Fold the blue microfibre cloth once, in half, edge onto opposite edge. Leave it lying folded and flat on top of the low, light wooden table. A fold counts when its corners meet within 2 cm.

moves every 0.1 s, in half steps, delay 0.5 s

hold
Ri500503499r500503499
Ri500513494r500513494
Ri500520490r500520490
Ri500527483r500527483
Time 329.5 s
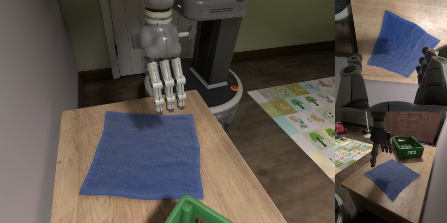C541 R497585374500600500537500407153t500408676i530590678m500590678r470590678e510456452

Ri500521485r500521485
Ri500514489r500514489
Ri500507494r500507494
hold
Rt500501500m500499500
R484500506500498500500t500509500m500491500
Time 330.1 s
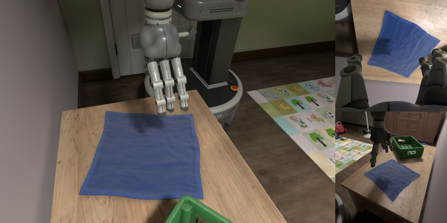C541 R497585374500600500537500407153t500407676i530614665m500590678r470614665e510456452

R459500514500492500500t500512500m500488500
R430500524498488499500t500511499m500489499
R412502531498486499500t500509499m500490499
R404508534500484500500t500507500m500489500
R402518533500482500500t500507500m500488500
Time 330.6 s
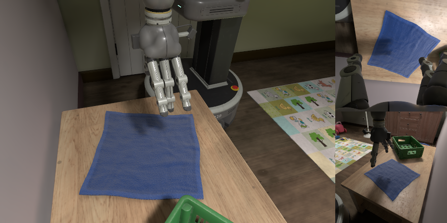C541 R497585374500600500537500407153t500408676i530624657m500589678r470624657e510456452

R407534531498480499500t500507500m500488500
R417550529498478499500t500507500m500488500
R436566522498478499500t500508500m500488500
R453580516500478500500t500508499m500488500
R474578510500480500500t500509499m500488500
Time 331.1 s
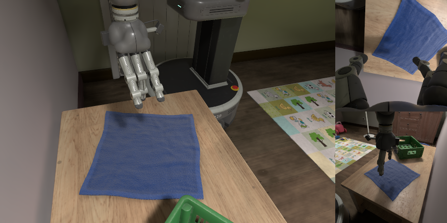C541 R475586381500600499549499413123t500424676i530624657m500570678r470624657e500456456

R489566504497486501500t500509500m500488500
R497542501497492501500t500509500m500488500
R500518500t500510500m500488500
Rt500510500m500495500
Rt500511500m500495500
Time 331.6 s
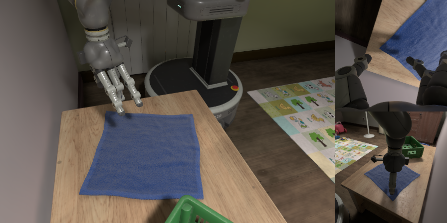C541 R456603388502600499566498425093t500435676i530624657m500551678r470624657e485466455

Rt500512500
Rt500512500
Rt500512500
Rt500504499i500498502m500491498r500498502
Rt500503500i500501500m500499500r500501500
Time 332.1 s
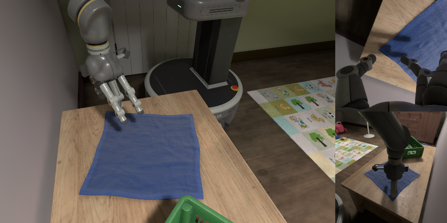C541 R456611388502600498570497429066t500448676i530624657m500536678r470624657e481471453

Rt500505499i500499501m500494499r500499501
Rt500503500i500500499m500504501r500500499
hold
Ri500504496r500504496
Ri500505496r500505496
